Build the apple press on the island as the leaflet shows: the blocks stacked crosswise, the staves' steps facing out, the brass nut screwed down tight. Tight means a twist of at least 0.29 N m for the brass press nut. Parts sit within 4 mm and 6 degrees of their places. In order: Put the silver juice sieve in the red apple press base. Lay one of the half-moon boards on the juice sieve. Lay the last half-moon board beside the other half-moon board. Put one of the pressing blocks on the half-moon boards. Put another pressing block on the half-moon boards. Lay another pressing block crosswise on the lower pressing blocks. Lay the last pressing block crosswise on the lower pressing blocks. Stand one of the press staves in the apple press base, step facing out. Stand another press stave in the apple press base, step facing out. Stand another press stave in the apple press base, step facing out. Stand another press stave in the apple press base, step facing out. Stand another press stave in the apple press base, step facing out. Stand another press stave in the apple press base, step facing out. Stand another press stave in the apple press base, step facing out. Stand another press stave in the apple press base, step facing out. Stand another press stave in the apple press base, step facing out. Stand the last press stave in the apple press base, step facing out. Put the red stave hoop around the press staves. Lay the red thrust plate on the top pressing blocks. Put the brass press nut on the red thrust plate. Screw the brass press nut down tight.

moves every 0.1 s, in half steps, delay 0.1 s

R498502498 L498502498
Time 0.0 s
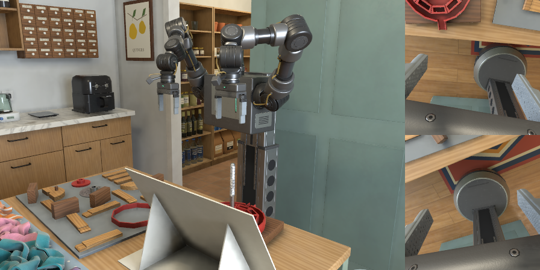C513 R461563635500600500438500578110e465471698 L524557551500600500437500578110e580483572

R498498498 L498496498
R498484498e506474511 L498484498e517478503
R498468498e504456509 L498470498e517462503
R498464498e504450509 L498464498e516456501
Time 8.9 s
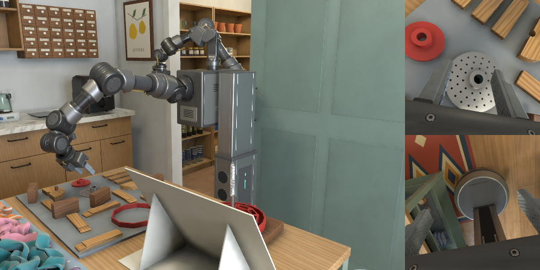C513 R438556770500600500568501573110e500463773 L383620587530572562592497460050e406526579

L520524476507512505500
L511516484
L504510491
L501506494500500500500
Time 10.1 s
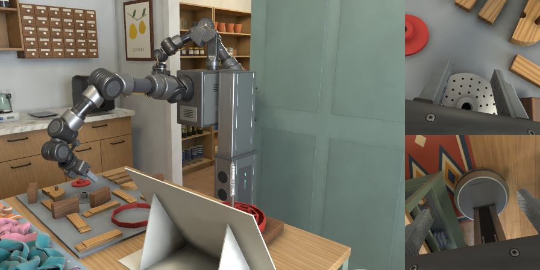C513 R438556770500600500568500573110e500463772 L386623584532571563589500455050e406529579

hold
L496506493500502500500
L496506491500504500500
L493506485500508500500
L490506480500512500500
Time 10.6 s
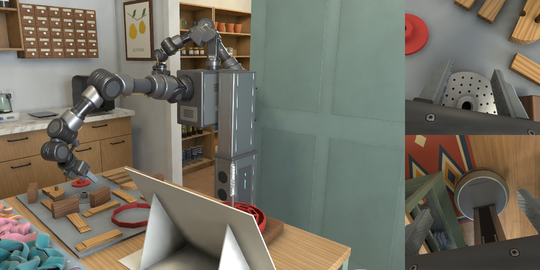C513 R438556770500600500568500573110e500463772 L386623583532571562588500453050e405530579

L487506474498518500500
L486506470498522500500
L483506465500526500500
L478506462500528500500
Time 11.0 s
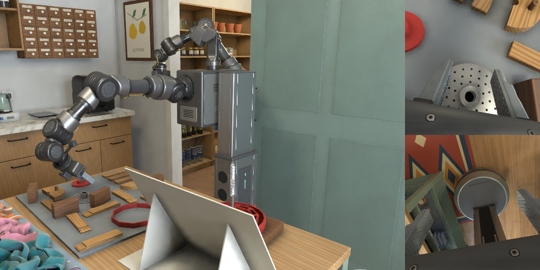C513 R438556770500600500568500573110e500463772 L384623579539572558583500444050e399532583

L476508462500528500500
L475508466500526500500
L478510474502520500500
L479510478502516500500
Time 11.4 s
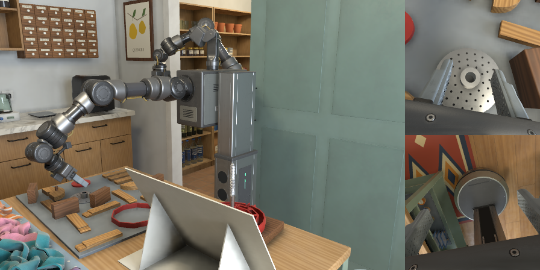C513 R437556770500600500568500573110e500463772 L381624572549572550571501429050e394539587

L482510483500510500500
L484512489500508500500
L482512493
hold
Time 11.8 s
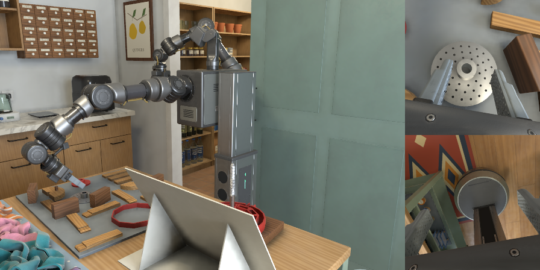C513 R438556770500600500568500573110e500463772 L380623569553572545565501424050e394542587

hold
hold
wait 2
L484512499
hold
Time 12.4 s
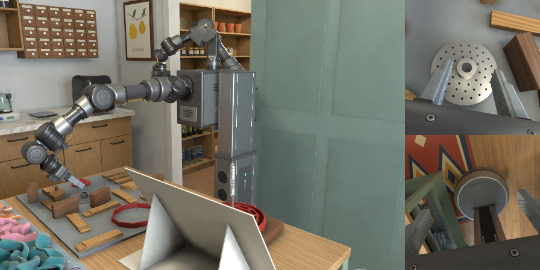C513 R438556770500600500568500573110e500463772 L380623569553572545564501423050e394543587

hold
hold
L485512497500502500500
L485514497500504502500
L487514498499510504500
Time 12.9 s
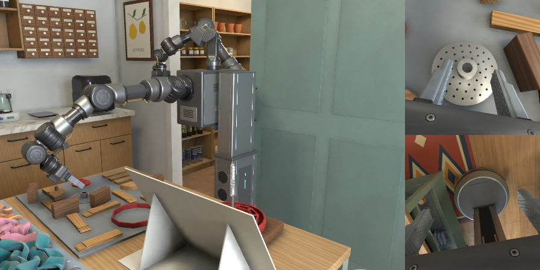C513 R438556770500600500568500573110e500463772 L380624569553572545564501423050e394543588

L488512500499516506500
L488510500498522509500
L490512502498526511500
L493510504496532513500
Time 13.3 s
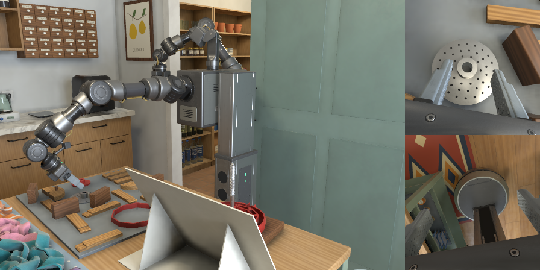C513 R438556770500600500568500573110e500463772 L380624570554575538555503416050e392539590

L495508503496536513500
L497506505495538513500
L497508505496540511500
L497506505496540509500
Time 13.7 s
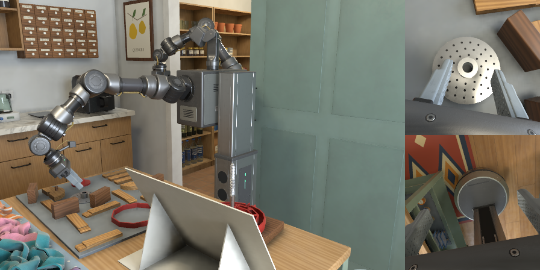C513 R438556770500600500568500573110e500463772 L381624571554581522533504406050e386531597

L496506503495540507500
L495506503495540507500
L496506503495540505500e467458578
L497506505495540503500
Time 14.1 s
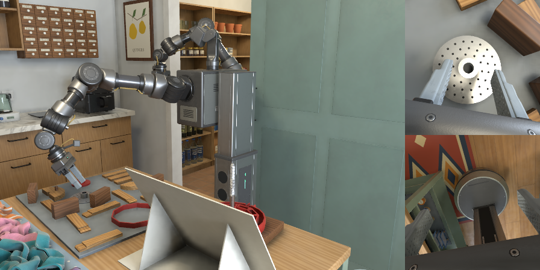C513 R438556770500600500568500573110e500463772 L381625572553584505506502400050e379525609

L497506505496542501500e476460574
L496506503496540499500e483460567
L496504503495540497500e486462562
L498504502493540495500e485468566
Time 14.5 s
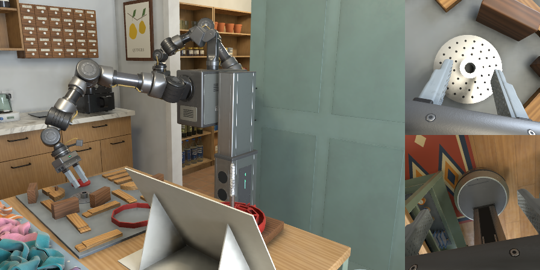C513 R438556770500600500568500573110e500463772 L381625573552585488478499402050e375522620

L498504502493540493500e488470562
L496502503492540491500e491472555
L497502505494540489500e493474548
L497502505493538487500e492480551
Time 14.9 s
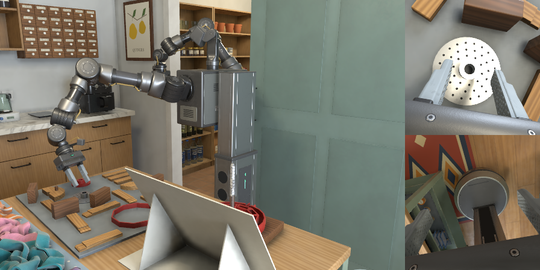C513 R438556770500600500568500573110e500463772 L381624574550581470452496412050e372520629

L497502505493536487500e492484551
L496502503493534487500e493486546
L497504505493530487500e496486540
L496504503494524489500
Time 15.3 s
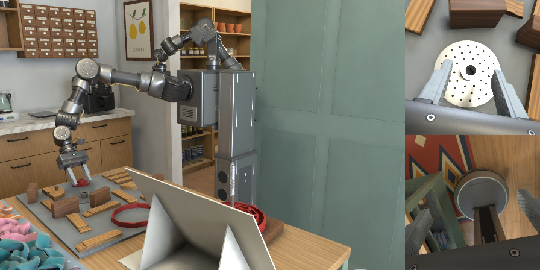C513 R438556770500600500568500573110e500463773 L381624575547575454432498427050e370520636

L496504501496518491500e500484529
L498504498498512492500
L498504500499508496500e502482510
L498504498500504498500
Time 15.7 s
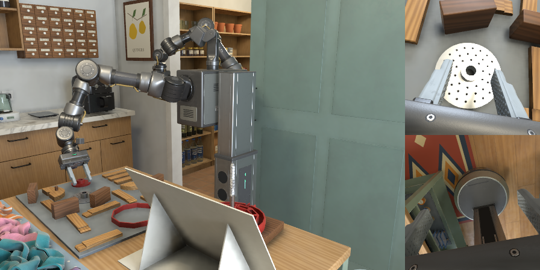C513 R438556770500600500568500573110e500463773 L381624575546571447424500435050e369522640

hold
hold
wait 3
L498504500
hold
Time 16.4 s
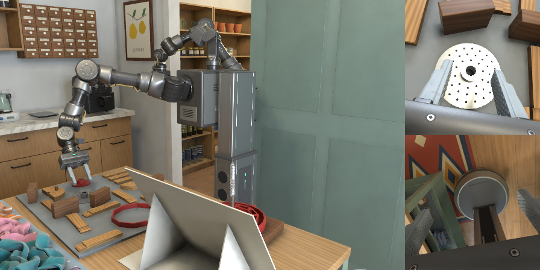C513 R438556770500600500568500573110e500463773 L381624575545571446423500436050e370522640

hold
hold
L497508496e504482499
L499514496e505484493
L501522494500502500500e503492493
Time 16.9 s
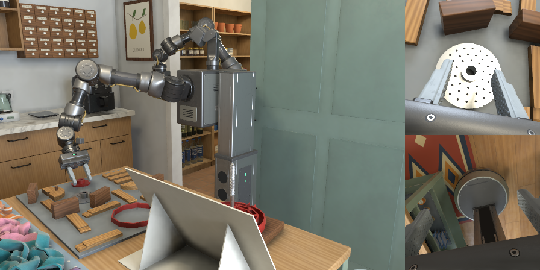C513 R438556770500600500568500573110e500463773 L381624575545571446423500436050e370522638

L502530489e502498489
L504536487498502500500e502506481
L505538487e505506473
L504538487500502500500e505506474
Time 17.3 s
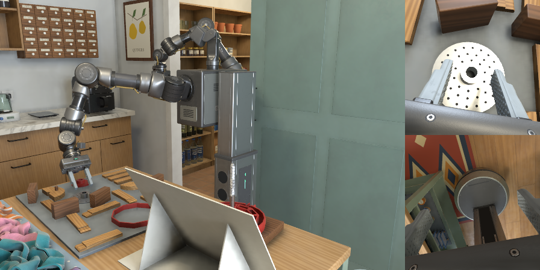C513 R438556770500600500568501573110e500463773 L382629574545571445423500437050e370525635

L504534487e506504470
L504530491e507498474
L503522493e506496478
L501516496e505492485
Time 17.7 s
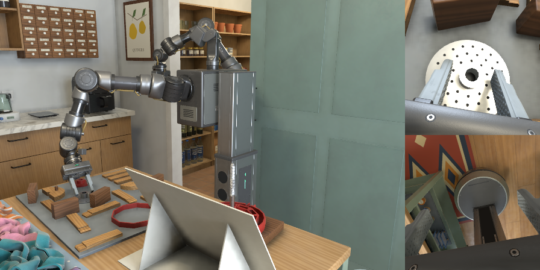C513 R438556770500600500568500573110e500463773 L383634572544571445422500437050e371529628

L501512494e504488491
Le503484495
hold
hold
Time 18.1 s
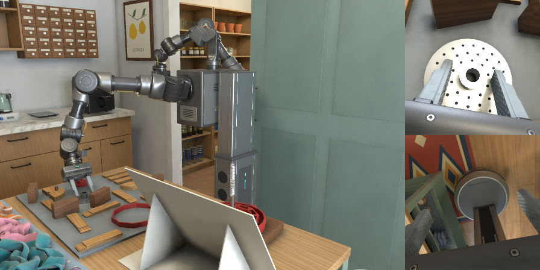C513 R438556770500600500568500573110e500463773 L383635571544571445422500437050e372530625

L498506498500500500460
L498506498500500500460
L498506498500500500460
L498506498500500498462
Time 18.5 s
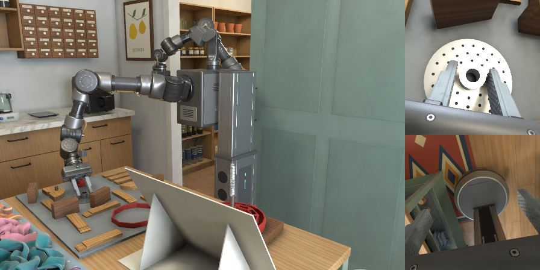C513 R438556770500600500568500573110e500463773 L383635571544571445422500437032e372530625

hold
hold
hold
hold
hold
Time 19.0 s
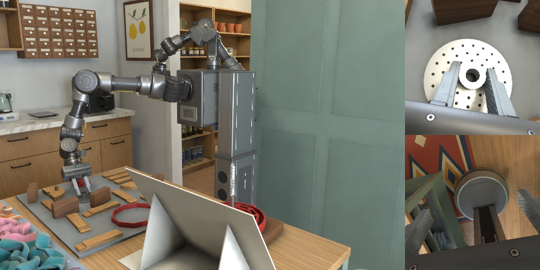C513 R438556770500600500568500573110e500463773 L383635572544571445422500437031e372530625

hold
L506506491
L508506488
L508506488
L504506491
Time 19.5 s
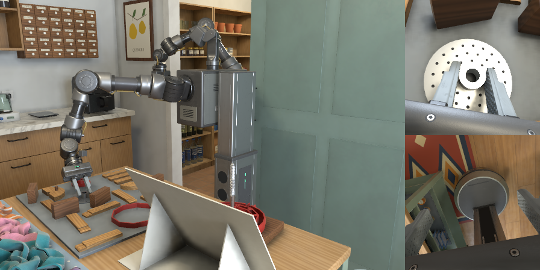C513 R438556771500600500568500573110e500463773 L384635571544571445422500437031e372530625

L499506496500500500500
hold
hold
L496502499
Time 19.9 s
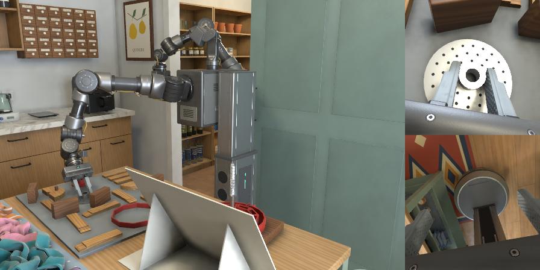C513 R438556770500600500568500573110e500463773 L385635570544571445422500437031e372531624

L496498499e505470497
L496488499e508464490
L498478500e512454487
L496464501e515444485
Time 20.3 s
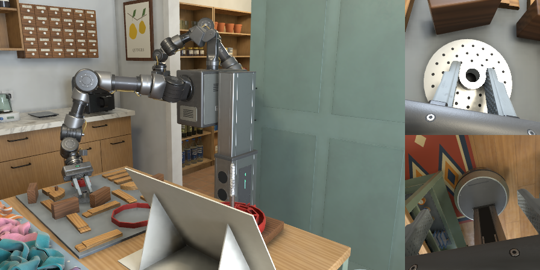C513 R437556770500600500568500573110e500463773 L385634570544571445422500437031e373529623

L496450501e519434484
L496436501e521420494
L498424498
L498412498
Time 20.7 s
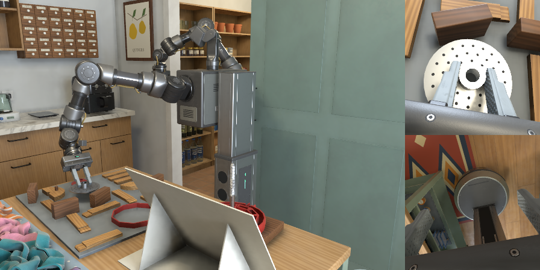C513 R437556770500600500568500573110e500463773 L384623571544571445422500438031e376520619

L498408498
L498410498
L498418498
L498434498
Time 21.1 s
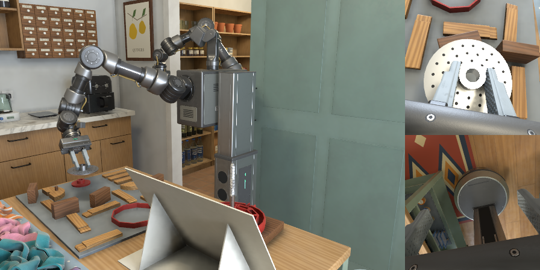C513 R438556770500600500568500573110e500463772 L385602571544571445422500438031e381501622

L496448499
L496464499
L496480501
L498492498
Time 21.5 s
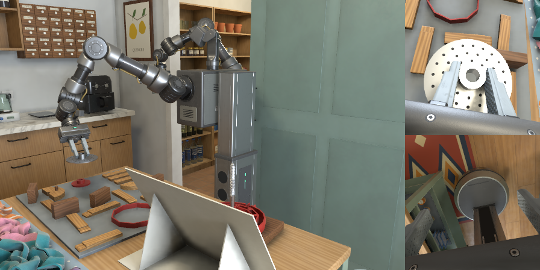C513 R437556770500600500568500573110e500463772 L384594571544571445422500437031e384495624

hold
hold
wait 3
L494502501
L491500504
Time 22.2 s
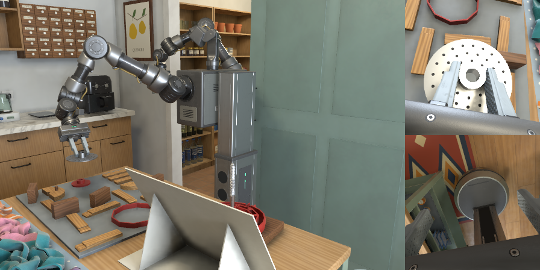C513 R437556770500600500568500573110e500463772 L384594571544571445422500437031e384495625

L491500506
hold
hold
hold
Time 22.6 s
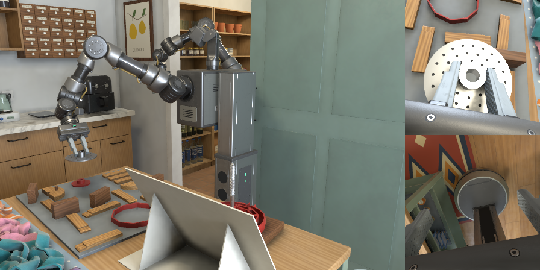C513 R437556770500600500568500573110e500463772 L384593572544571445422500437031e384495625

hold
B492500504
B479500512
L501502494 B463499521
L507502486 B452499528
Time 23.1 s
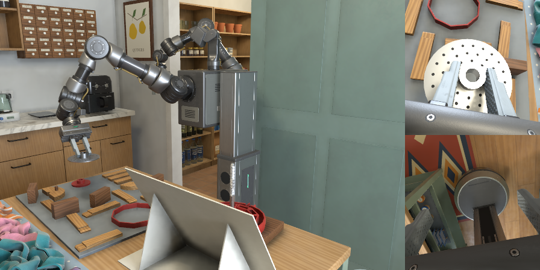C513 R440557764500600499566501575110e503463767 L392593563546570446424500435031e392495616

B444498531
B444498531
R496504503 B447499529
B457499522
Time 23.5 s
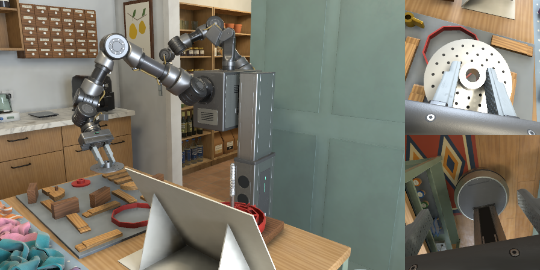C513 R453556739500600500559500581110e514463750 L424593535550571451430500428031e417494589

B472500516
L491502504 B487500509
B496500511
B496500526
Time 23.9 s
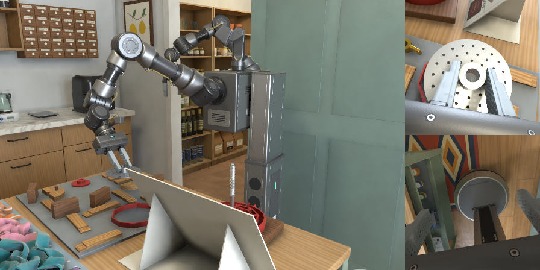C513 R457555732499600500556500583110e518463744 L435593527552571453433500426031e426494581

L498502498 B492500544
B489499558
R507494484 L509506486 B487499565
B487499566
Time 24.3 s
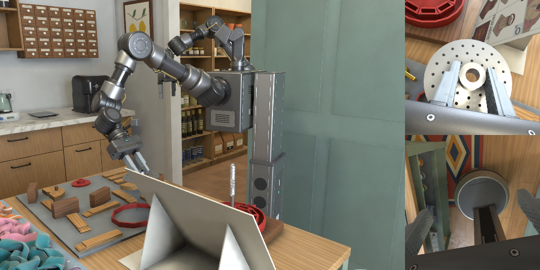C513 R451556718500600499544501590110e512463739 L457593511558571460443500418031e438494567

B488499559
B491499549
B494500533
R492508530 L489486525 B497500515
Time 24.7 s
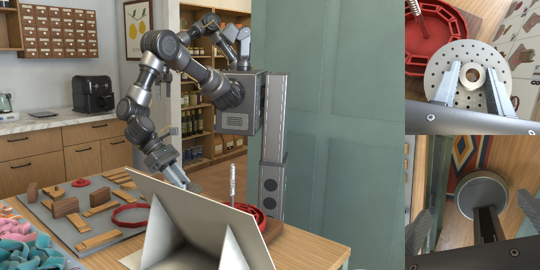C513 R449555694500600501528499596110e503463730 L491595493564571471459501409031e465492546

L488490521
hold
hold
hold
